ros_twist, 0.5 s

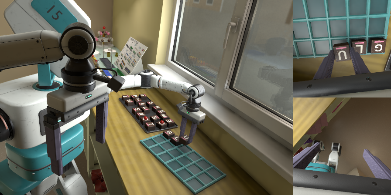R 401 -183 369, 0 0 -100, 0 -100 0, 128. L 476 468 76, -1 0 -100, -94 34 1, 44. Base. Camera 717 -503 726, -41 81 -42, 87 49 10

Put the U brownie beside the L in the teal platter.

right_twist: {linear: {x: 0.000, y: 0.000, z: 0.000}, angular: {x: 0.00, y: 0.00, z: 0.00}}
right_gripper: {position: 0.128}
left_twist: {linear: {x: 0.012, y: -0.006, z: -0.014}, angular: {x: 0.01, y: 0.00, z: -0.15}}
left_gripper: {position: 0.044}
cmd_vel: {linear: {x: 0.000, y: 0.000}, angular: {z: 0.000}}
